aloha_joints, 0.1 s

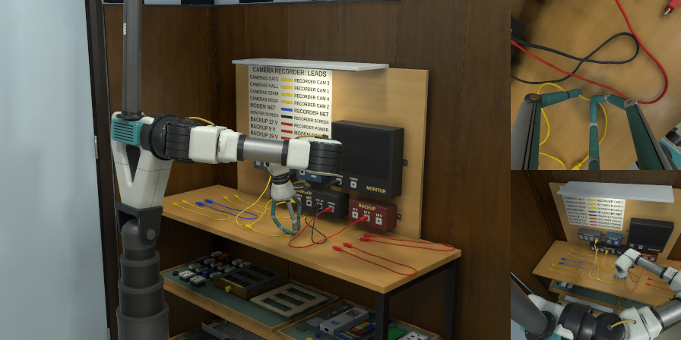R joints 87 59 -95 119 -112 73 58, 488 -189 8, 27 3 -96, -96 -10 -27, 21, tips 0 -39 199, 3 -6 197, -5 -3 196. Torso joints 304. Base. Camera -1025 -1635 717, 66 71 -23, 73 -68 -1
[1.514, 1.024, -1.657, 2.070, -1.961, 1.283, 1.007, 0.12, 0.000, -0.039, 0.199, 0.003, -0.006, 0.197, -0.005, -0.003, 0.196, 0.304, 0.000, 0.000, 0.000]

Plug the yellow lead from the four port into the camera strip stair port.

[1.511, 1.022, -1.660, 2.064, -1.961, 1.281, 1.004, 0.27, 0.000, -0.061, 0.200, -0.012, 0.006, 0.196, 0.016, -0.001, 0.189, 0.304, 0.000, 0.000, 0.000]
